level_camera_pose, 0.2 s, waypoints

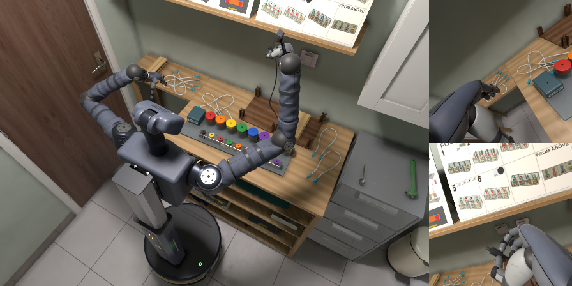R 209 723 961, -53 57 63, 76 0 65, 2, tips 20 34 106, 20 57 107, 7 45 63, -10 43 56, -22 42 50. L -328 1055 1107, 0 100 0, -50 0 -87, 96, tips 15 12 123, 21 -106 124, 4 -106 125, -13 -107 122, -28 -104 102. Base. Camera 2204, -2 81 58, 100 3 0
R552681490447557563576500565002t500500500i500500500m500500500r500500500l500500500 L418764527500600500450500413096t500500500i500500500m500500500r500500500l500500500 B500500500

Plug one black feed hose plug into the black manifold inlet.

R552681490447558562576500565000t500506497i500493496l501499501
